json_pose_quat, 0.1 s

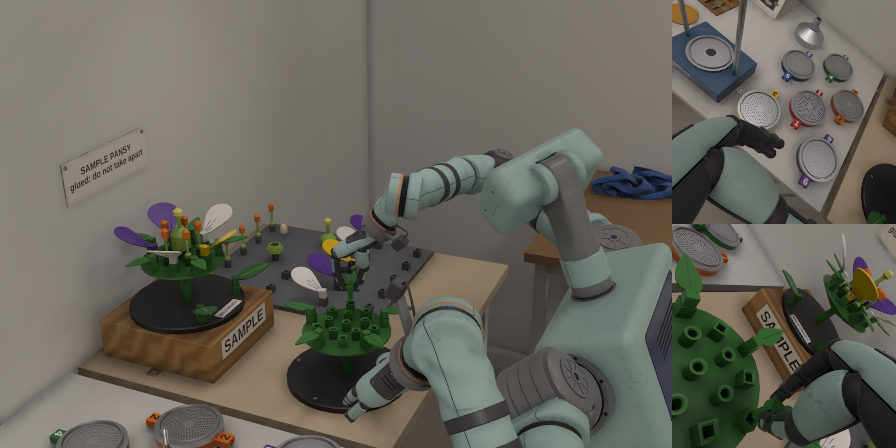R 578 -64 915, 2 -3 -100, 94 33 1, 3, tips 13 27 105, 14 49 106, 6 36 58. L 329 353 1038, 36 -80 -48, -52 -60 62, 81, tips 13 10 103, 18 -89 104, 3 -89 105. Base. Camera -77 1222 1680, 43 -81 -41, -89 -46 -3
{"right": {"position": [0.578, -0.064, 0.915], "rotation": [0.018, 0.579, 0.815, -0.008], "gripper": 0.003, "thumb": [0.013, 0.027, 0.105], "index": [0.014, 0.049, 0.106], "middle": [0.006, 0.036, 0.058]}, "left": {"position": [0.329, 0.353, 1.038], "rotation": [0.421, 0.844, -0.160, 0.292], "gripper": 0.081, "thumb": [0.013, 0.010, 0.103], "index": [0.018, -0.089, 0.104], "middle": [0.003, -0.089, 0.105]}, "base": [0.000, 0.000, 0.000]}

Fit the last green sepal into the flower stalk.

{"right": {"position": [0.578, -0.065, 0.910], "rotation": [0.020, 0.588, 0.809, 0.002], "gripper": 0.000, "thumb": [0.013, 0.032, 0.103], "index": [0.014, 0.045, 0.105]}, "left": {"rotation": [0.420, 0.844, -0.160, 0.292]}}
